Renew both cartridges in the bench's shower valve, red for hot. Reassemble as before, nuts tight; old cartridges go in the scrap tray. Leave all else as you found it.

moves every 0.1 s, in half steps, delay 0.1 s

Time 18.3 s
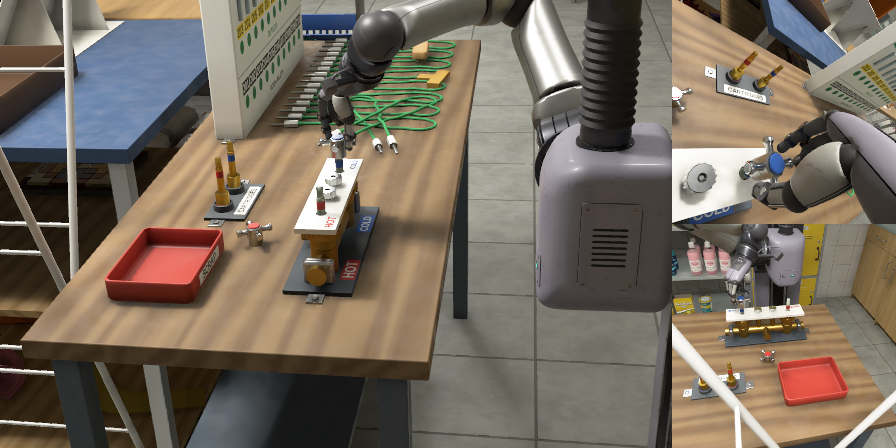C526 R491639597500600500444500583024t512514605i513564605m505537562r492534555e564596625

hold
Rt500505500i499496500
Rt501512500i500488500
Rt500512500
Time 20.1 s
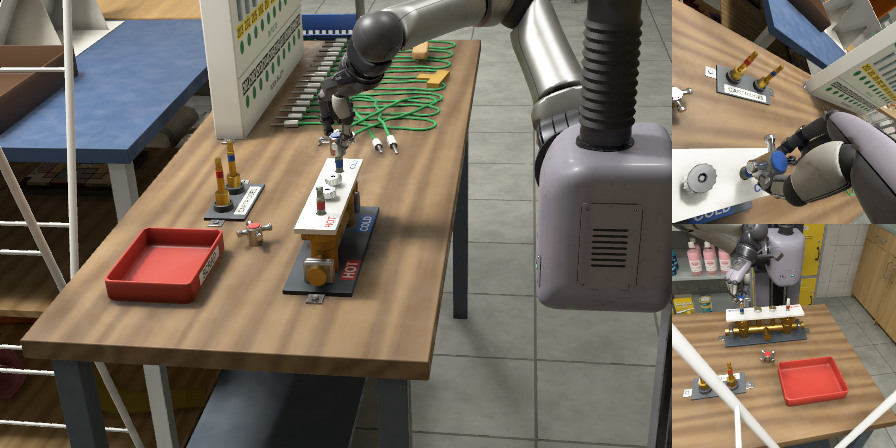C526 R491638597500600500444500583010t513524604i513555605m505537555r492534549e564596625

R490464483
R479478465
R460490436t502511497r500501499
R442496413e430456437
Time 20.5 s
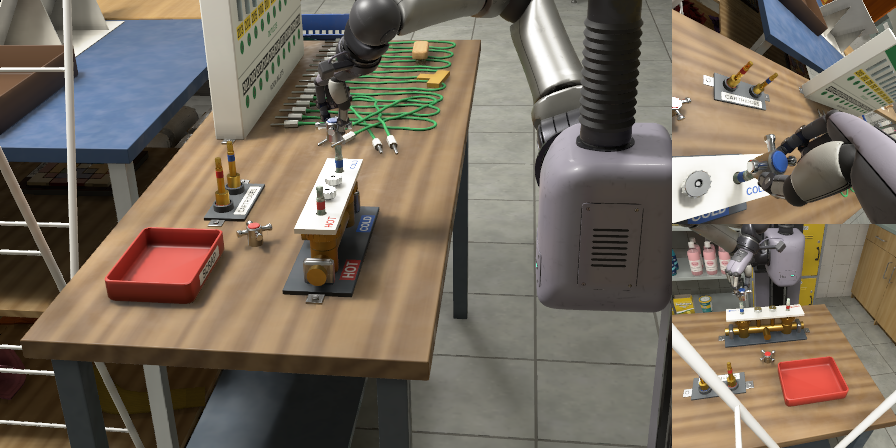C526 R489632595500600500444500583010t513524604i513555605m505538553r492535548e563593622

R428500391e409456417
R418508377e399464405
R414524369e394476394
R413546368e390494389
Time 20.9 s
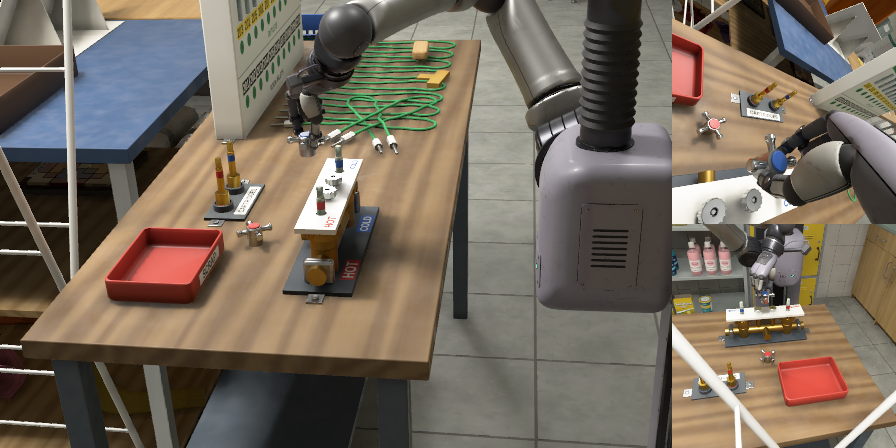C526 R478632579500600500444500583010t514524604i513555605m505538553r492536547e549585609

R414574369e391514387
R416598373499498502500e393534388
R427612389e405548399
R441616408e419556414
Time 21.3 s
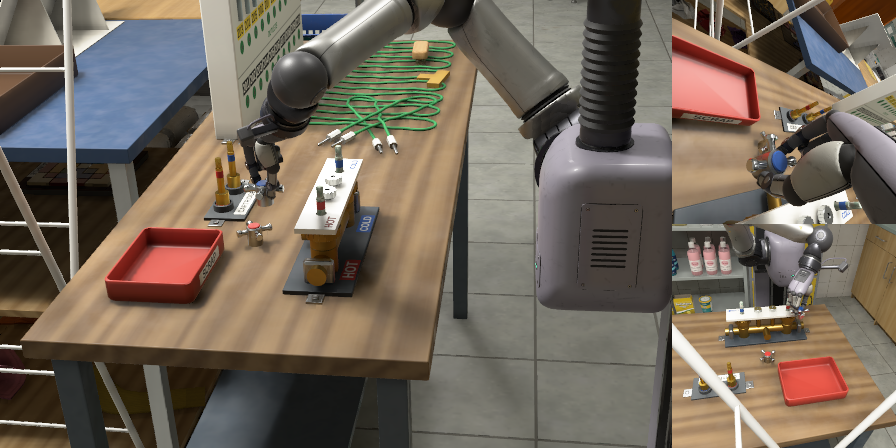C526 R463643557501600500444500583010t514524604i513555605m505538553r492536547e530586590

R458612438e438554438
R475602462e455550460
R490580483
R497554493
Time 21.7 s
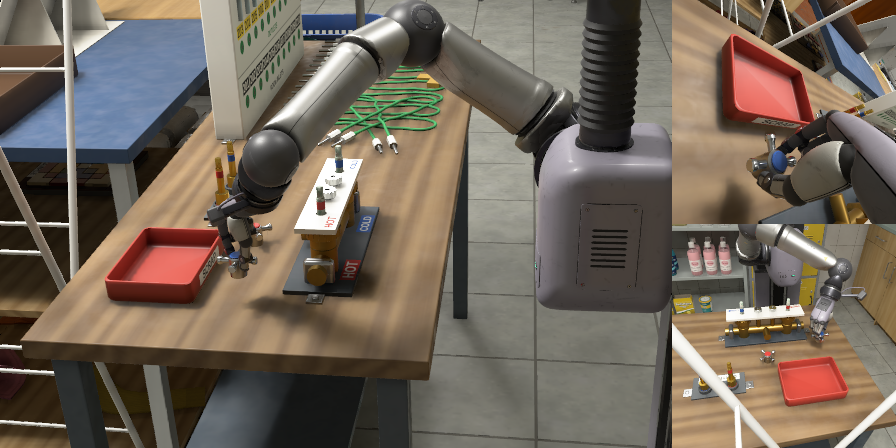C526 R454663544500600500444500583010t514524604i513555605m505538553r492536547e518595577

R501530498
R502516501t501509498i501492498
R502506501500498500500t500503499i500497499
Rt500499500i500501500
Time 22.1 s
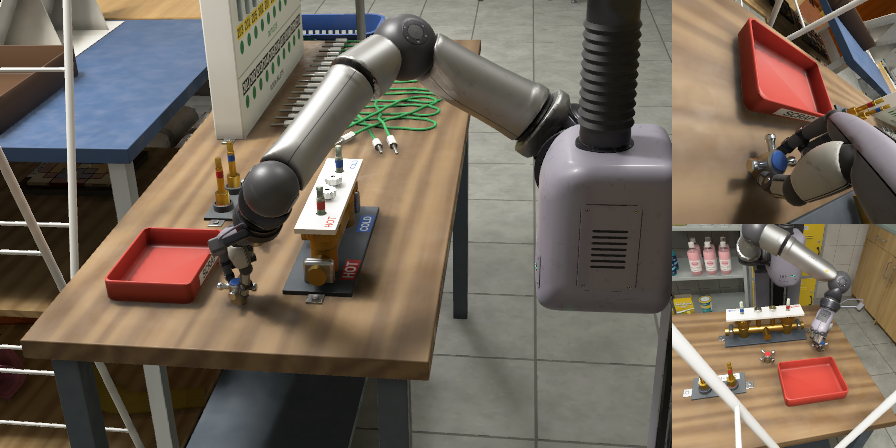C526 R454670543500600500444500583010t514524604i513555605m505538553r492536547e516598576

Rt500498500i500502500
Rt500497500i500503500
Rt500496500i500504500
Rt500493500i500506500m500499504r500499504
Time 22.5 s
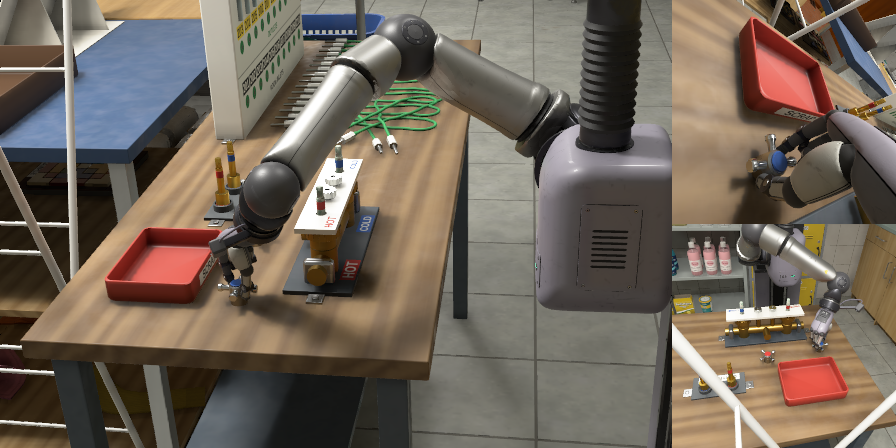C526 R454671543500600500443500582014t513521604i513558605m505538553r492536547e516598576

Rm500500505r500498505
Rt499496500m500500505r500499506
R501496498m500500505r500499505
R501488498m500499504
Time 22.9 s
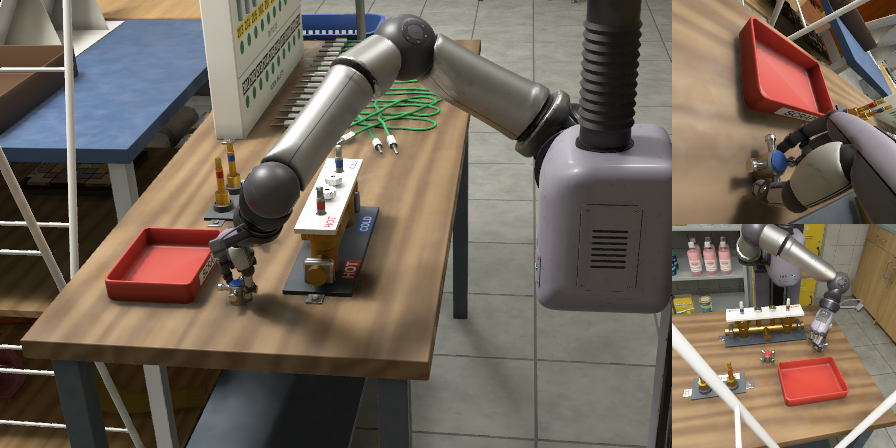C526 R454671543500600500443500582023t513515604i513564605m505537558r492534553e516598576

R501472498m500499503
R501444498m500500502
R503418502502502501500e520472507
R512398514502514501500e527464510
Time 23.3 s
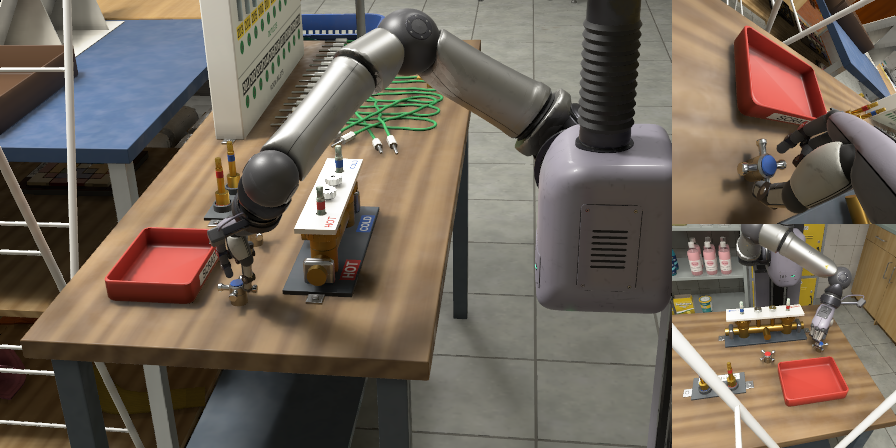C526 R454665543500600500443500582023t513515604i513564605m505537562r492533555e517597576

R525388528500528500500e532460513
R544390552500554500500e538456515
R563402573500576500500e543454519
R581428596501598498500e552450513
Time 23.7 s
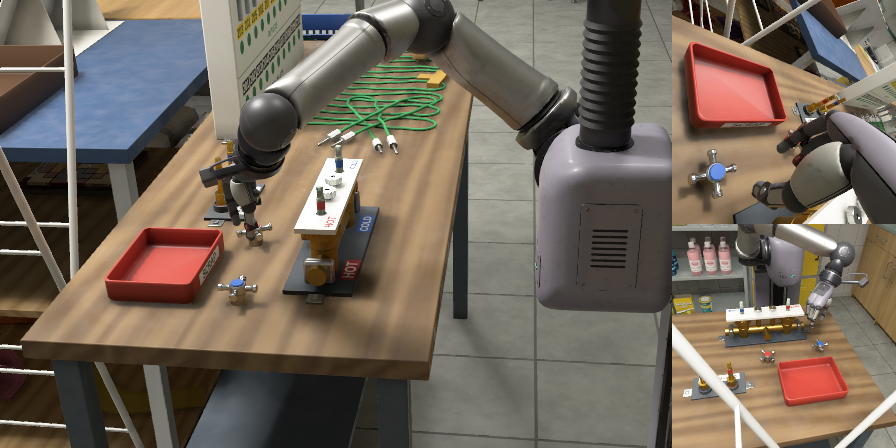C526 R459647549499600500460500592023t513515604i513564605m505537562r492533555e522590578

R593454611501612498500e560446506
R599476619501620498500e563446501
R599488619501620498500e563452498
R592496608501612498500e555460495
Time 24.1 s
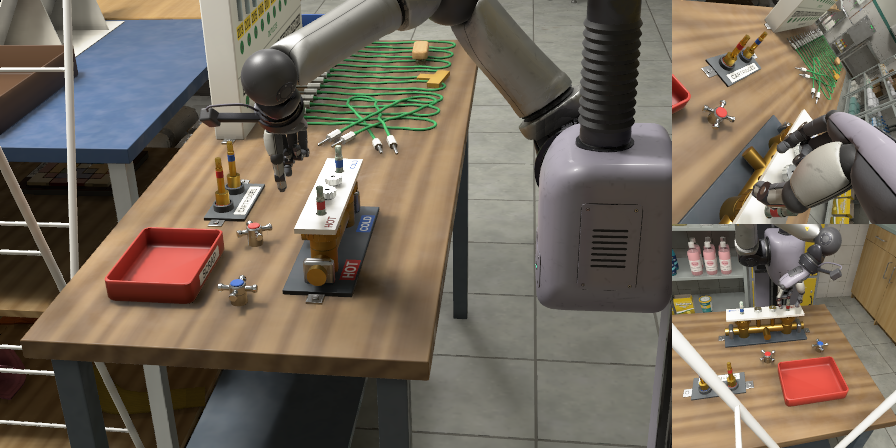C526 R474639568500600500523500597023t513515604i513564605m505537562r492533555e532581580

R579498592501596498500e545470493
R558500567501572498500e531478491
R539500545502548501500e519488494
R520500524502526501500
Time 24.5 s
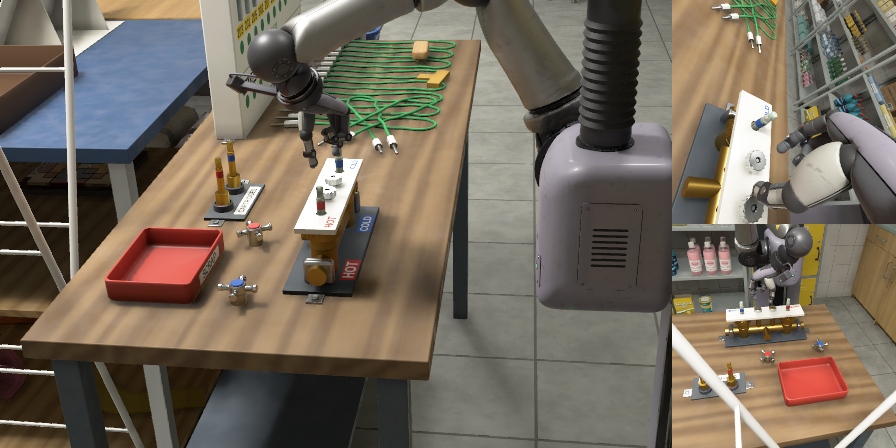C526 R486639583500600499570500572023t513515604i513564605m505537562r492533555e540575580

hold
hold
hold
hold
Rt500499500i500502500
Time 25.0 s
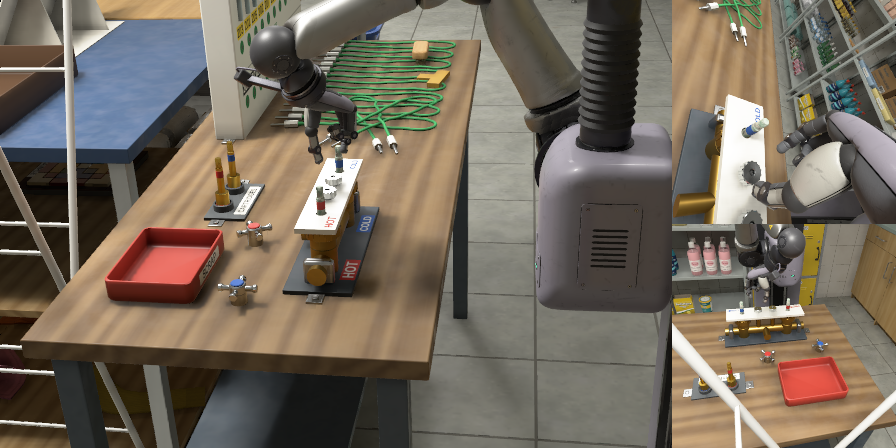C526 R488639585500600500575500566023t513515604i513564605m505537562r492533555e542574579

Rt500494501i501508501m499500510
Rt500485501i503517501m499509528
Rt500479500i504519500m499533540
Rt500481498i505517498m501550532
Ri504510498m501540515
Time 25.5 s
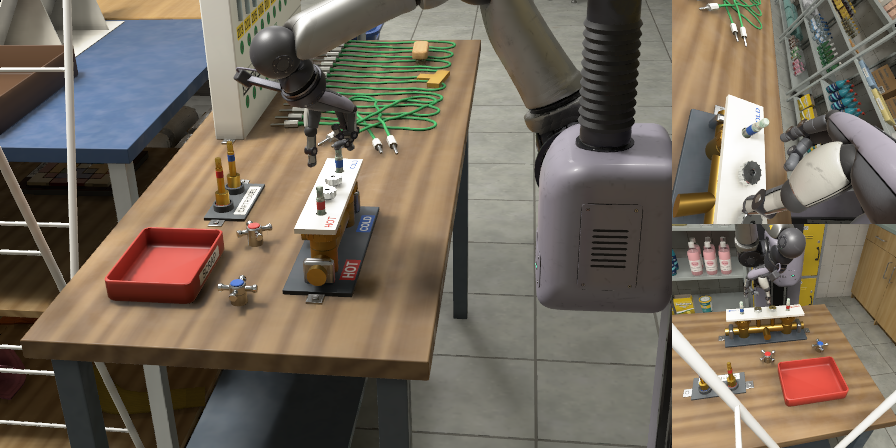C526 R488639585500600500575500566057t513498605i516583606m504554598r492533555e542574579

Rm501526502
hold
hold
hold
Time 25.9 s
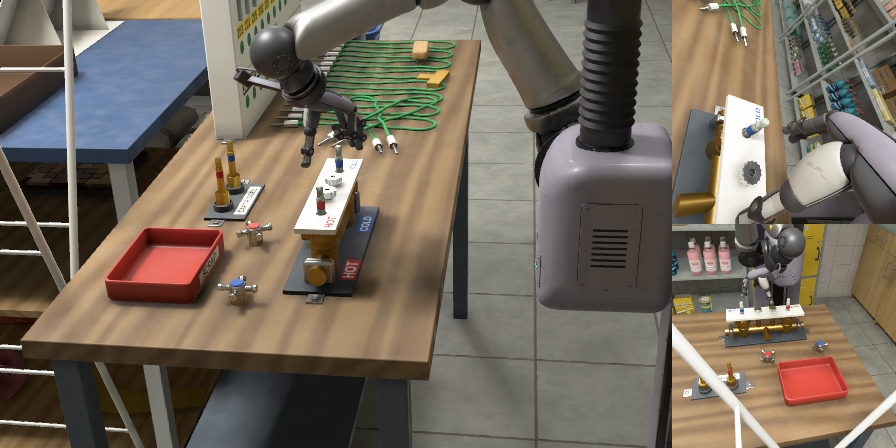C526 R488639585500600500575500566081t512490603i519588605m505589605r492533555e542574579

R501502498t500512501i500492501m500491500
R501508498t500515501i500488501m500488500
R501516498t500514500i500489500m500488500
R501524498t500511500m500488500
R502534497t500512500i501494499m500488500
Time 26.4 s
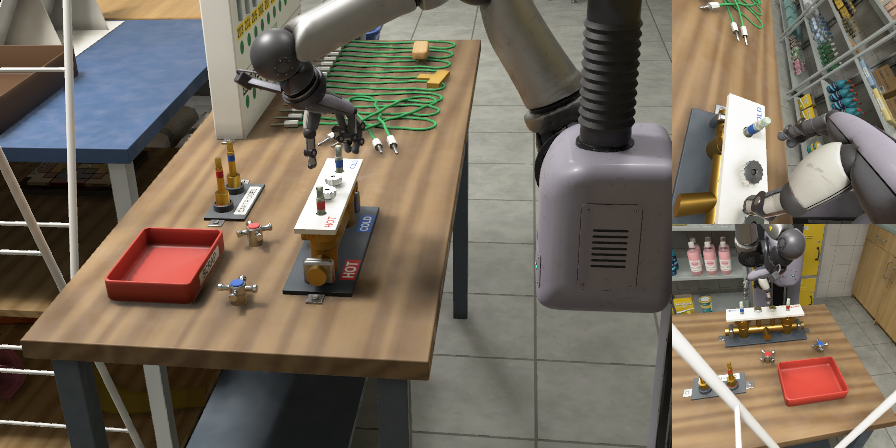C526 R488640585499600500575500566059t513505604i519576606m505577605r492533555e541575579

R502542497t500507500i501489500m500488500
R501540498t500506500i500489500m500495500
R501532498i500495500m500496500
Rt500501500m500499500
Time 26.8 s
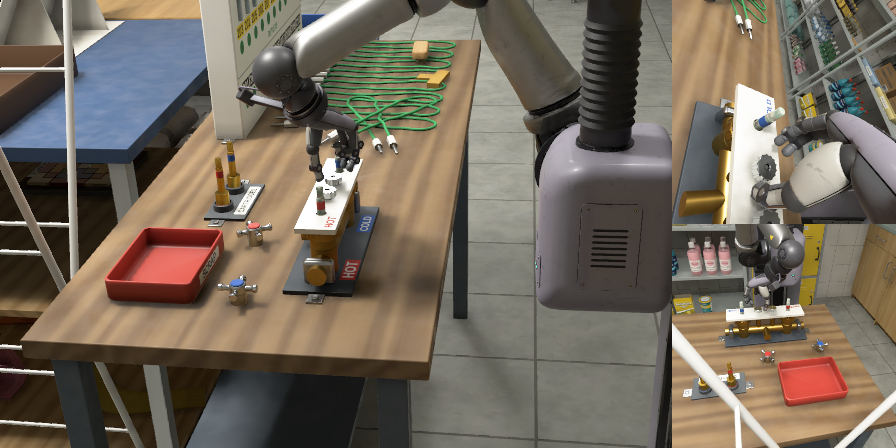C526 R488647585500600500575500566040t513513605i520566606m505566605r492533555e539576579

R501508498t501507499i500497499m500495499r500500499
Rt500503500i500497500m500498500r500501500
Rt500509499i499494500m500495499r500501498
Rt500504500i500494500m500494500r500500501
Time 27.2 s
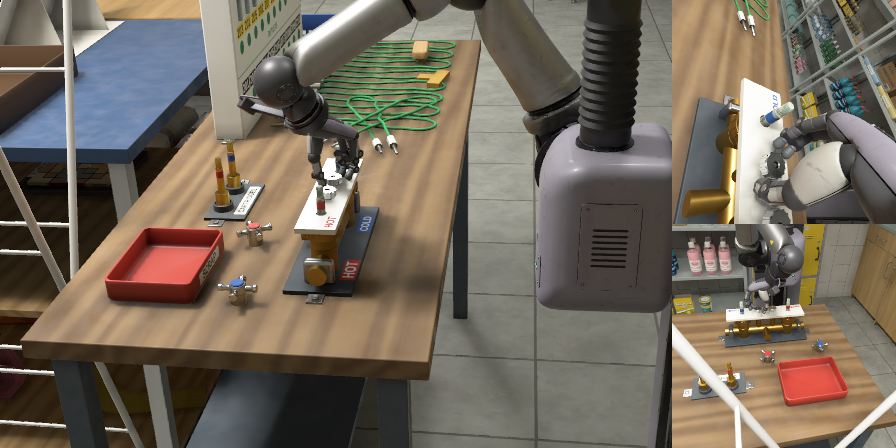C526 R488649585500600500575500566032t513518604i520563605m505562605r492534555e539576579

Rt500501500i500494500
Rt500505499i500498500m500498500r500500501
Rt501512497i499496499m500497499r500500498
Rt501518495i499495498m500495498
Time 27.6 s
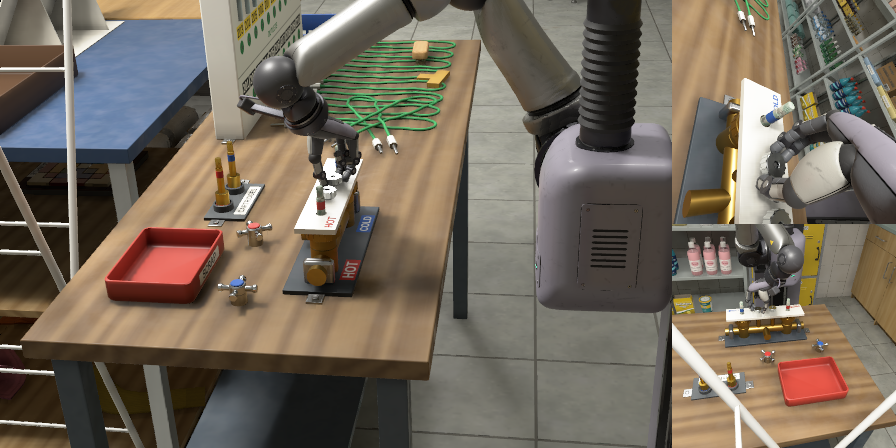C526 R488649585500600500575500566023t513522604i520557605m505557605r492534555e539576579

Rr500500497
Rt501518495i500492498m500493498
Rr500500498
Rr500500498
Rm500493497r500500498
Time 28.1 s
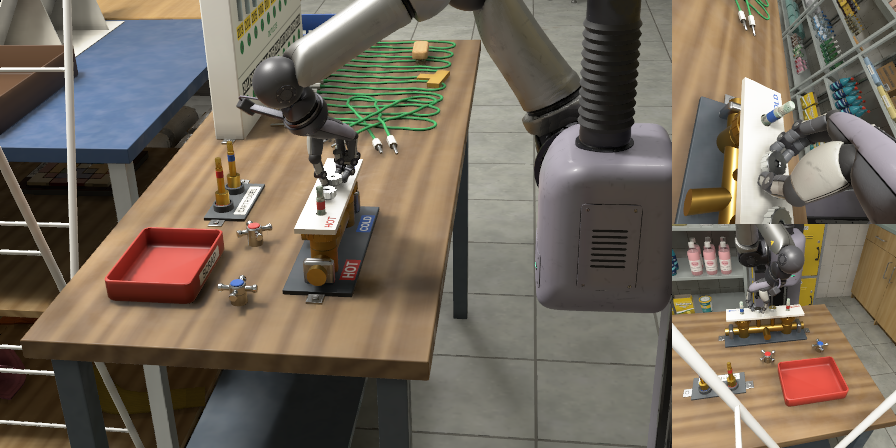C526 R488649585500600500575500566019t513524604i520555605m505555604r492534551e539576579

Rt501518494r500500498
Rr500500498
hold
R502498501500492500500
R502498501500450500500t502518494r500501499e521490512
R502498501500402500500
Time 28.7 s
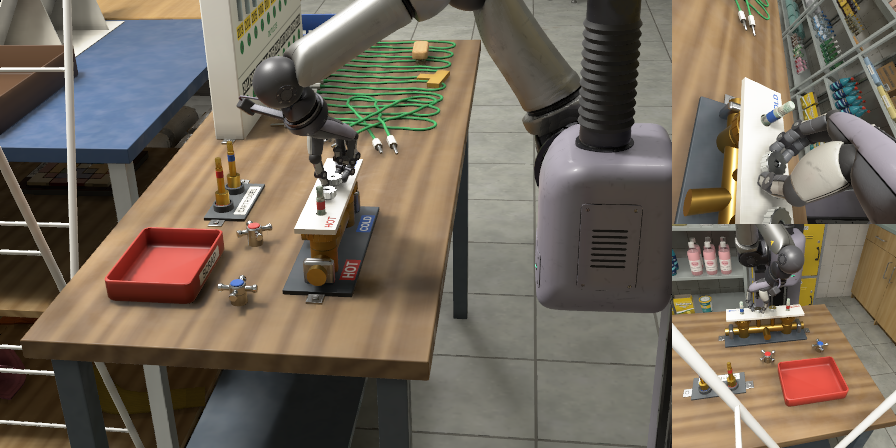C526 R488649585500600500574500567019t513524604i520555605m506555604r492534549e539576579

R502498501500366500500e570474540
R502498501500352500500
R502498501501348498500m499494498r499501499e585500601
R501498498500346500500e577544659
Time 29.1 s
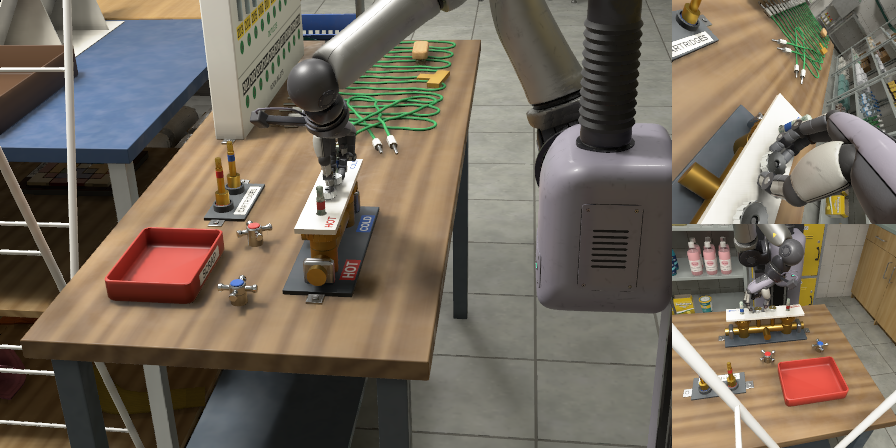C526 R488649585500600499519501598019t513524604i520555605m506555604r492535548e548572584

R501500498500344500500e566604710
R500498497499344502500e556660720
R498498499498348503500e551698692
R498498499499350502500e558690643
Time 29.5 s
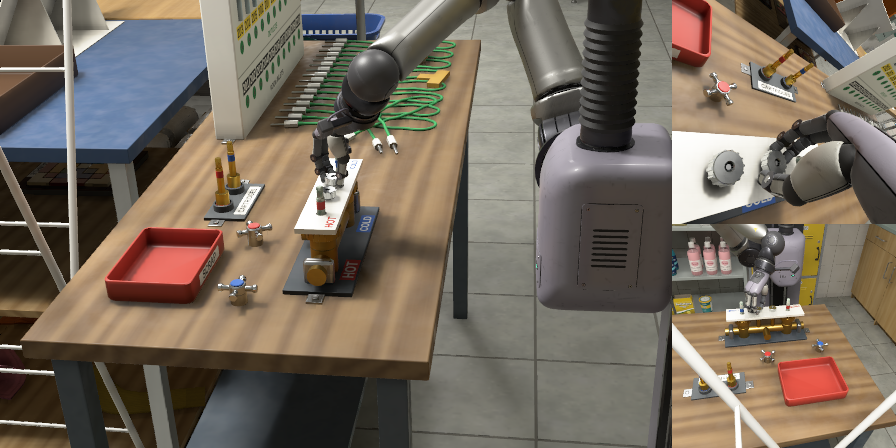C526 R488649584501600500426501567018t514525604i520556605m505556604r491536547e562594623

R500498500500352503500
R498498499500354503500
R498498499499356502500
R498498499499358502500
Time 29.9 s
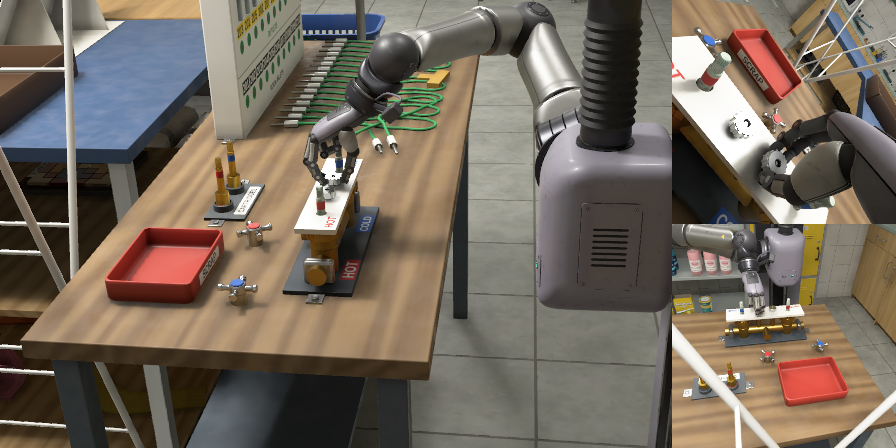C526 R489649585501600500400501497018t513525604i520556605m504556604r491536547e569613634

R498498499499358502500
R500498497499358502500
R500498497499354502500t501516494i498491497m501492497
R499498494499350502500
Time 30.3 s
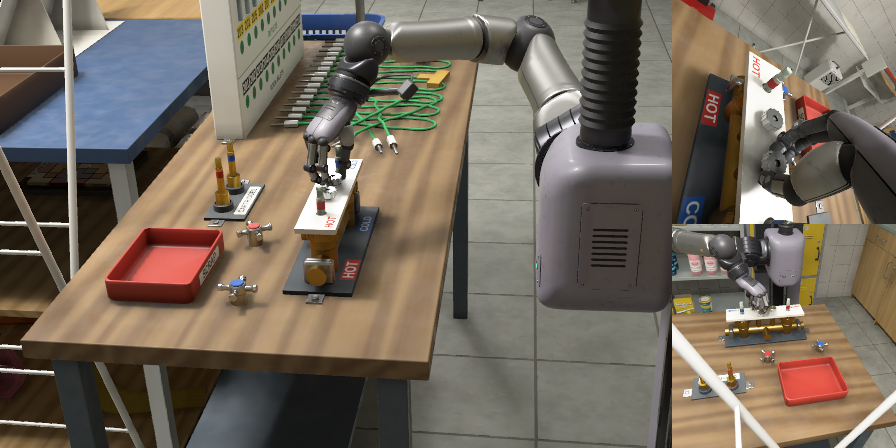C526 R488649585501600500434501424018t513525604i520556605m504556604r491536547e567617635

R501498496499348502500
R501498496497346500500
R501498496497346500500e389482445
R502498497497348500500t501516495i499492498m500493498
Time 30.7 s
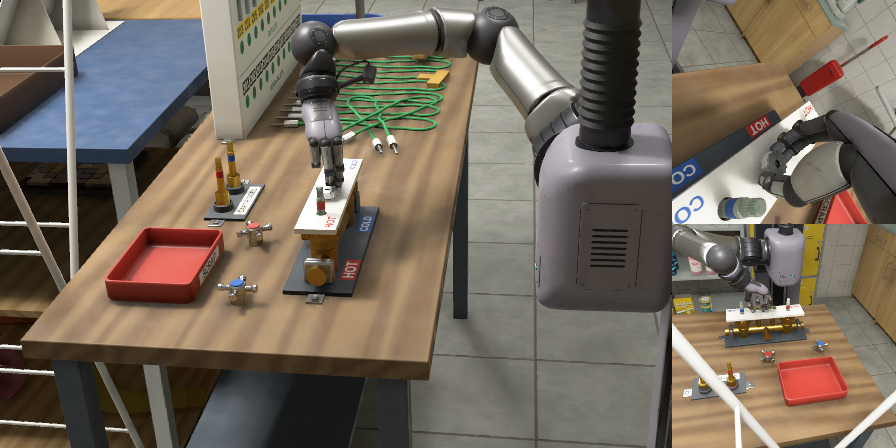C526 R488649585500600501517501401019t513525604i520556605m506556604r491536547e551611629

R502498497497380500500t500508498i500496499m500497499
R502496497500428500500t500501500i500501500m500501500
R504498498502502501500t500499500i500502500m500502500
R504498498503570500500t500498500i500503500m500503500
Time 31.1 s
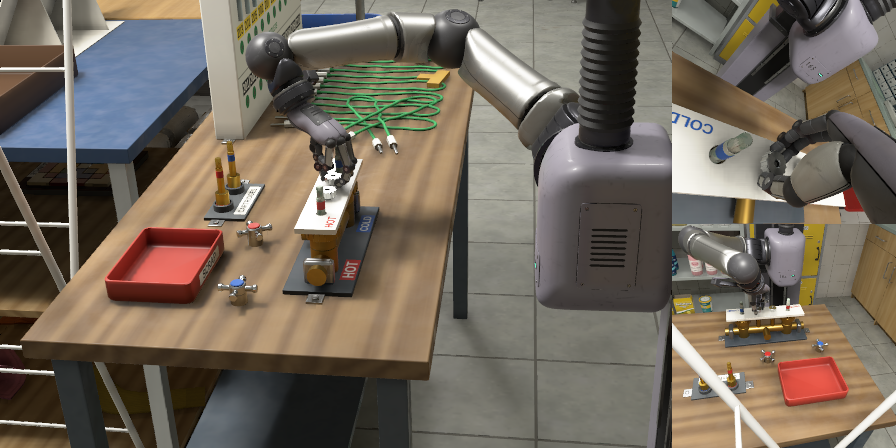C526 R488649585501600499579499439021t513523604i520557605m506556604r491536547e537609620

R503498500502620501500t500498500i500503500m500503500
R503498500502644501500i500501500e600520560
R501498498500652500500
R502498497500652500500t500498500i500501500r500499502
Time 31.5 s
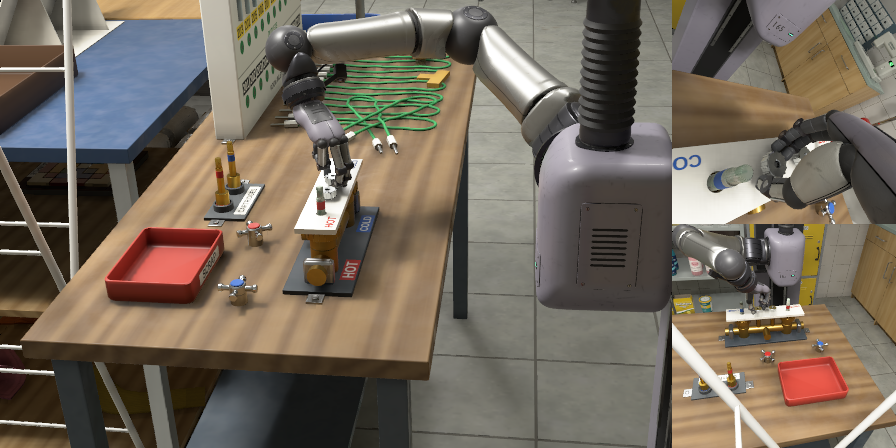C526 R488649585500600501536501407026t513521604i520559605m506559604r491536547e547610627

R501498496499650502500m500502501r500499503
R499498494499648502500i500501500m499502501
R498498496499644502500t500499500r500499502
R500498497497642500500t500499500r501499503e547516510
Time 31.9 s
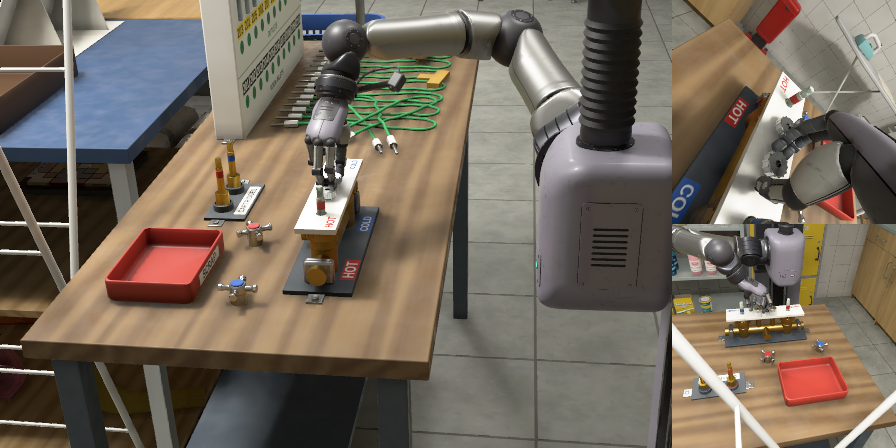C526 R488649585500600502450502413028t513519604i520560605m506560605r491535549e565615634

R500498497497640500500t500499500i500501501r501499504
R500498497499642502500t500499500r500500504e494476491
R497496498500644503500t500499500m500501500r500500503
R497496498500648503500
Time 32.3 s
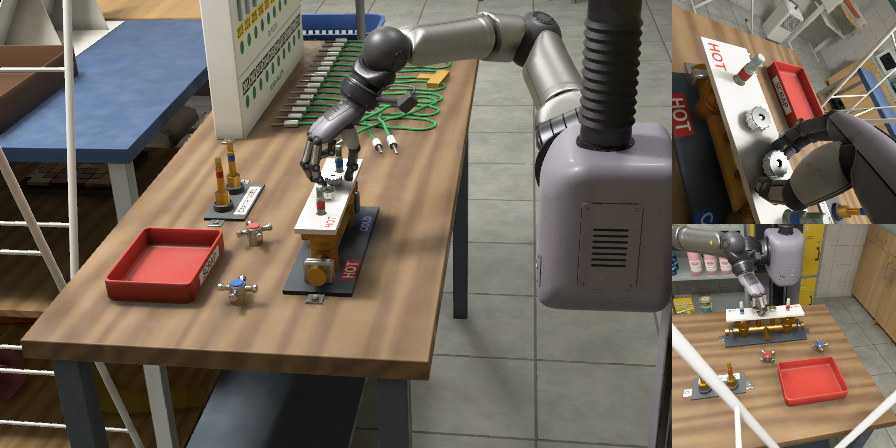C526 R489649585501600500402501478030t513518604i520561605m505561605r492534553e571615634

R496496499500652503500e426390435
R498498499500654503500
R498498499502652501500
R500500497502652501500
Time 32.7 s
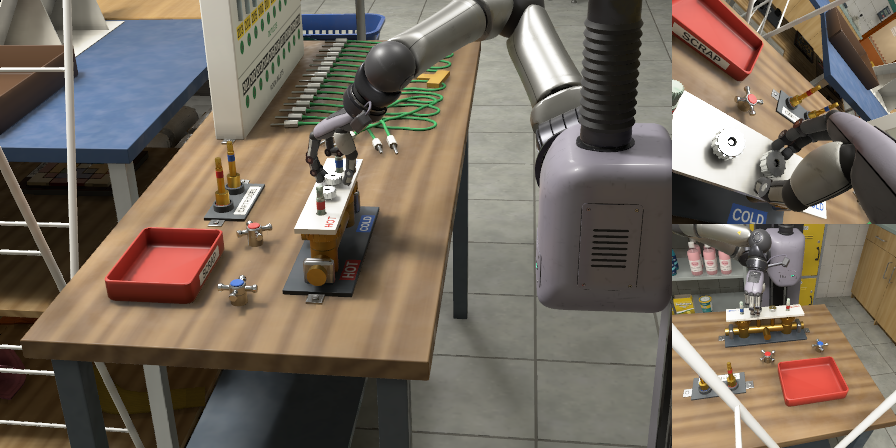C526 R488649585501600500428501570031t513518604i520561606m505562605r492534555e556594621

R500498497502652501500
R500498497502652501500e423452395
R500498497503652500500e441448381
R507500500501652498500e455446361
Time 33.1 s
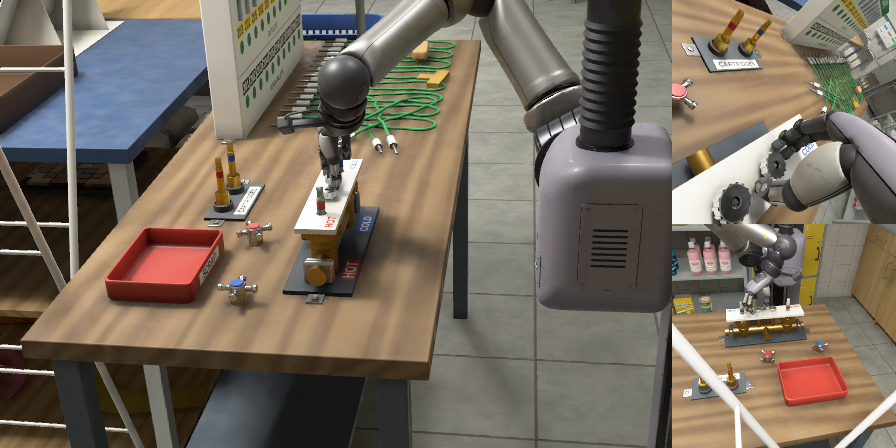C526 R488649585500600499498501600030t513518604i520561606m507560605r492534555e545586607

R504496501500638503500t500504500i500494499m499495500e468454363
R500496497502594504500i500494500m500495500e481472400
Rt500501500i500494500m500495500
R500498497499514502500t500498500i500495500m500495500
